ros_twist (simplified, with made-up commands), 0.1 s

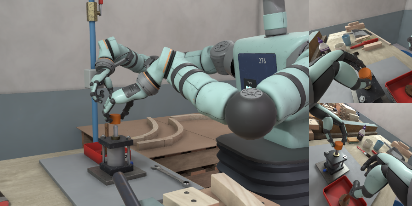R 529 -163 188, -20 28 -94, 81 59 0, 18, tips 14 18 91, 14 61 92, 6 36 62. L 531 -18 174, 15 -56 -82, -96 -28 1, 24, tips 12 -19 104, 20 -56 105, 5 -55 105. Base. Camera 705 865 346, -30 -94 -15, -95 31 0

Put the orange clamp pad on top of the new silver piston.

right_twist: {linear: {x: 0.000, y: 0.000, z: 0.000}, angular: {x: 0.00, y: 0.00, z: 0.00}}
right_gripper: {position: 0.018}
right_thumb: {thumb_x: 0.000, thumb_y: 0.000, thumb_z: 0.000}
right_index: {index_x: 0.000, index_y: 0.000, index_z: 0.000}
right_middle: {middle_x: 0.000, middle_y: 0.000, middle_z: 0.000}
left_twist: {linear: {x: -0.001, y: 0.000, z: -0.040}, angular: {x: -0.04, y: -0.03, z: 0.00}}
left_gripper: {position: 0.009}
left_thumb: {thumb_x: 0.000, thumb_y: 0.000, thumb_z: 0.000}
left_index: {index_x: 0.000, index_y: 0.000, index_z: 0.000}
left_middle: {middle_x: 0.000, middle_y: 0.000, middle_z: 0.000}
cmd_vel: {linear: {x: 0.000, y: 0.000}, angular: {z: 0.00}}
